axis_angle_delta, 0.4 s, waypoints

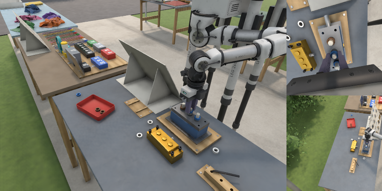R 499 203 118, 0 0 -100, -100 0 0, 24. Base. Camera 1037 599 639, -48 -66 -58, -81 58 0

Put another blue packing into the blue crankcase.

position: 0.0 0.0 -1.0; rotation: 0.89 -0.44 0.14 0.1; gripper: 1.8
base: 0.0 0.0 0.0
